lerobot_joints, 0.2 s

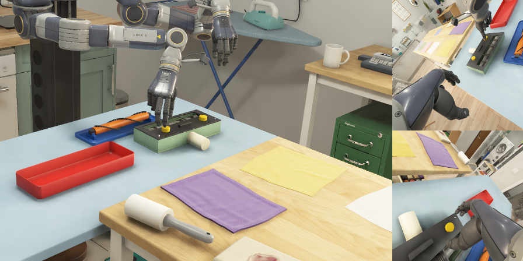R joints 4 96 -96 56 63 -101 108, 620 -87 95, 0 0 -100, 52 -86 0, 68, tips 15 5 125, 24 86 126, 6 89 125, -10 40 66, -22 39 60. L joints 61 80 -54 98 83 -90 2, 495 263 195, -1 0 -100, -87 50 1, 68, tips 15 -5 125, 24 -86 126, 6 -89 125, -10 -40 66, -21 -39 59. Torso joints 526. Base. Camera 1862 -1254 768, -64 67 -38, 70 71 7
{"right_j1.pos": 3.5, "right_j2.pos": 95.6, "right_j3.pos": -96.3, "right_j4.pos": 56.2, "right_j5.pos": 63.4, "right_j6.pos": -100.6, "right_j7.pos": 108.4, "right_grip.pos": 71, "right_thumb_x.pos": 15.3, "right_thumb_y.pos": 4.9, "right_thumb_z.pos": 124.6, "right_index_x.pos": 23.8, "right_index_y.pos": 86.5, "right_index_z.pos": 125.7, "right_middle_x.pos": 5.8, "right_middle_y.pos": 89.2, "right_middle_z.pos": 125.4, "right_ring_x.pos": -9.9, "right_ring_y.pos": 40.1, "right_ring_z.pos": 66.4, "right_little_x.pos": -21.6, "right_little_y.pos": 39.4, "right_little_z.pos": 60.0, "left_j1.pos": 60.8, "left_j2.pos": 80.2, "left_j3.pos": -53.9, "left_j4.pos": 98.0, "left_j5.pos": 82.5, "left_j6.pos": -90.2, "left_j7.pos": 1.8, "left_grip.pos": 71, "left_thumb_x.pos": 15.3, "left_thumb_y.pos": -4.9, "left_thumb_z.pos": 124.6, "left_index_x.pos": 23.8, "left_index_y.pos": -86.5, "left_index_z.pos": 125.7, "left_middle_x.pos": 6.0, "left_middle_y.pos": -89.1, "left_middle_z.pos": 125.3, "left_ring_x.pos": -9.9, "left_ring_y.pos": -40.1, "left_ring_z.pos": 66.2, "left_little_x.pos": -21.3, "left_little_y.pos": -38.9, "left_little_z.pos": 59.4, "t1.pos": 525.8, "forward.pos": 0.0, "left.pos": 0.0, "turn_left.pos": 0.0}

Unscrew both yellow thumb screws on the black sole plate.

{"right_j1.pos": 3.5, "right_j2.pos": 95.1, "right_j3.pos": -96.6, "right_j4.pos": 56.3, "right_j5.pos": 63.1, "right_j6.pos": -100.3, "right_j7.pos": 108.8, "right_grip.pos": 53, "right_thumb_x.pos": 15.3, "right_thumb_y.pos": 16.3, "right_thumb_z.pos": 124.6, "right_index_x.pos": 23.8, "right_index_y.pos": 79.5, "right_index_z.pos": 125.6, "right_middle_x.pos": 5.8, "right_middle_y.pos": 81.0, "right_middle_z.pos": 125.3, "right_ring_x.pos": -9.9, "right_ring_y.pos": 40.1, "right_ring_z.pos": 66.2, "right_little_x.pos": -21.1, "right_little_y.pos": 38.6, "right_little_z.pos": 60.3, "left_j1.pos": 52.6, "left_j2.pos": 79.4, "left_j3.pos": -55.3, "left_j4.pos": 89.6, "left_j5.pos": 86.4, "left_j6.pos": -88.0, "left_j7.pos": -13.4, "left_grip.pos": 53, "left_thumb_x.pos": 15.3, "left_thumb_y.pos": -15.8, "left_thumb_z.pos": 124.6, "left_index_x.pos": 23.8, "left_index_y.pos": -79.5, "left_index_z.pos": 125.6, "left_middle_x.pos": 6.0, "left_middle_y.pos": -80.9, "left_middle_z.pos": 125.3, "left_ring_x.pos": -9.9, "left_ring_y.pos": -40.2, "left_ring_z.pos": 65.9, "left_little_x.pos": -21.2, "left_little_y.pos": -39.2, "left_little_z.pos": 59.6, "t1.pos": 525.2, "forward.pos": -0.1, "left.pos": 0.0, "turn_left.pos": 0.0}
